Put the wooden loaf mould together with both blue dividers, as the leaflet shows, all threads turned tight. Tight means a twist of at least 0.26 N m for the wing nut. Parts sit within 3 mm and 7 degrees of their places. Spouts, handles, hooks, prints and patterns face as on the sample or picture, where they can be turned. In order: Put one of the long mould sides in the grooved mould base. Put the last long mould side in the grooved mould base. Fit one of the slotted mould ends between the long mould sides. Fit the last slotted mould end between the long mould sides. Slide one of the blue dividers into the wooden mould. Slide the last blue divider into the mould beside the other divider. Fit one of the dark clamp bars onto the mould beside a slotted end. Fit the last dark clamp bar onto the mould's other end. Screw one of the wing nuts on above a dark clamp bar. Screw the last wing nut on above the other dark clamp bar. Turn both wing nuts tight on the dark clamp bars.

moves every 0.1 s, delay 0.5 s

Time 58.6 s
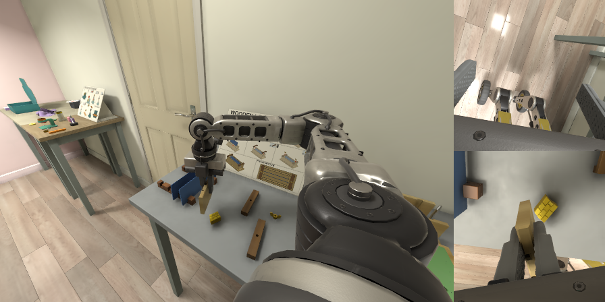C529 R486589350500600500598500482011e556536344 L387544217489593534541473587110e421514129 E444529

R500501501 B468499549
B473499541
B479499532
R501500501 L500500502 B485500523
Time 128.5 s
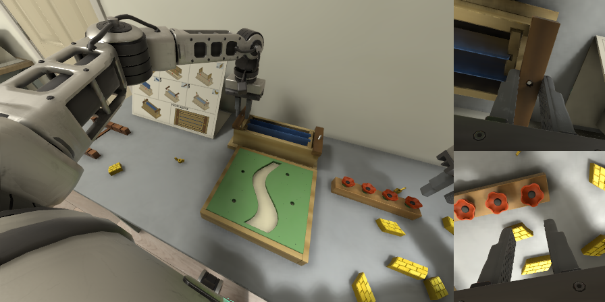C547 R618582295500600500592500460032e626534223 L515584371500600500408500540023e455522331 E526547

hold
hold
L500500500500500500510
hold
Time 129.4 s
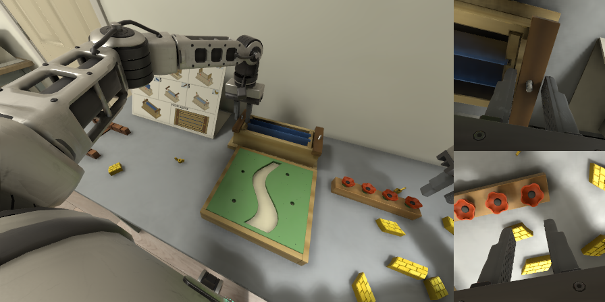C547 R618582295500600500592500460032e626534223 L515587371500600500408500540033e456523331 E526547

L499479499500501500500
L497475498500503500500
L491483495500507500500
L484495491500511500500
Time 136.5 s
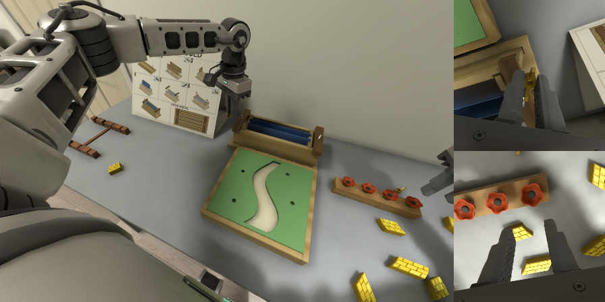C547 R618581295500600500592500460032e626534223 L508576365500600500437500578013e447517330 E526547

hold
L500500500
L500501500
L501504504
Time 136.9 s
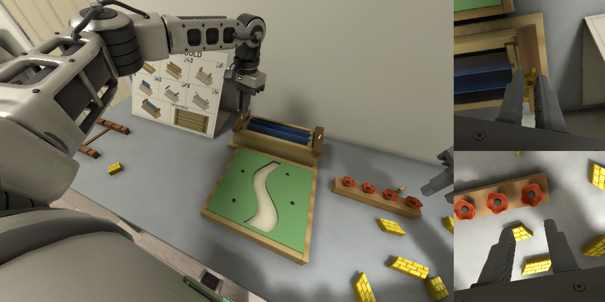C547 R618581295500600500592500460032e626534223 L514576368500600500429500571013e453518330 E526547

L502507507
L502508506499500500500
L501508504
L500507502
L500507501
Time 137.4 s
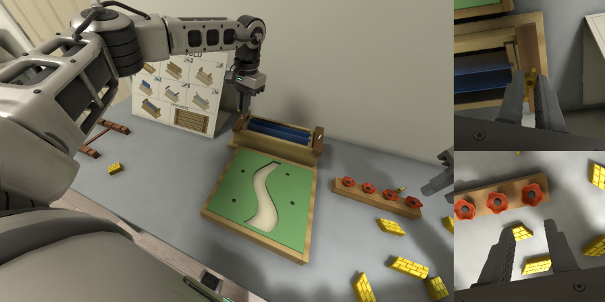C547 R618581295500600500592500460032e626534223 L514577369500600500429500571013e453518331 E526547

L500507500
L500506500
L500504500
hold
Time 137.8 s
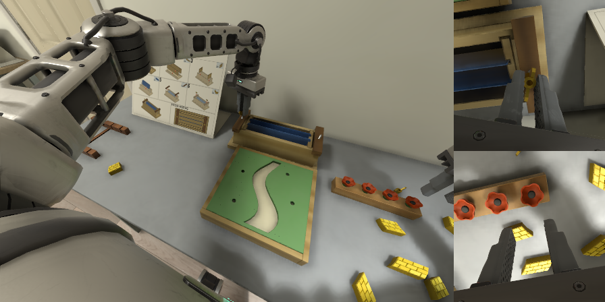C547 R618581295500600500592500460032e626534223 L515580371500600499430500571013e455520331 E526547

hold
R503502504500497500500
R506505508500493500500
R509508514500487500500
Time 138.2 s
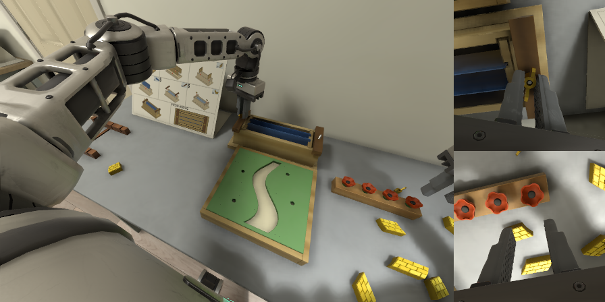C547 R618581295500600500592500460032e626534223 L515583371500600500430500571013e455521331 E526547

R512510518500483500500
R514511519500482500500
R514511520500481500500
R513511520500481500500
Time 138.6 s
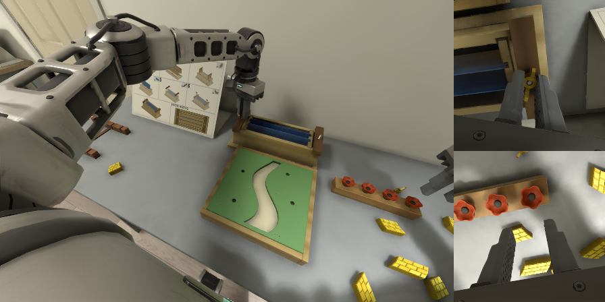C547 R620583297500600500594500467032e626534225 L515583371500600500429500571013e456521331 E526547

R513510519500482499500
R510508515500486499500
R507505510501487500500
R504503505501478500500
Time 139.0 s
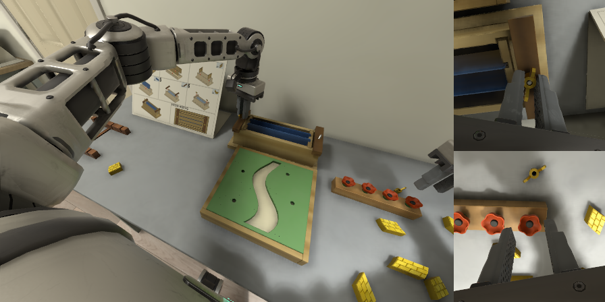C547 R625588306499600500600501495032e623536233 L515583371500600500429500571013e455521331 E526547

R501501502500467500500
R500500501500459500500
R500500500500454500500
R500500500500453500500
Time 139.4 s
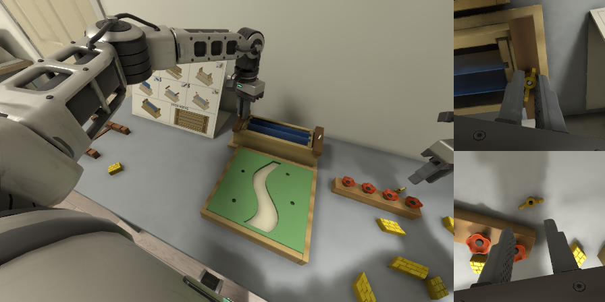C547 R629591311500600500598500519032e620536240 L515583371500600500430500571013e455521331 E526547

R500500500500453500500
R500500500500453500500
R500500500500453500500
R500500500500459500500
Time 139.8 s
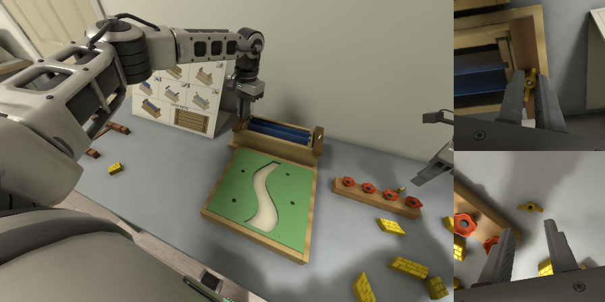C547 R629591312500600500574500568032e620536240 L515583371500600500429500571013e456521331 E526547

R500501500500467500500
R500503500500481500500
R500507500500493500500
R500513500
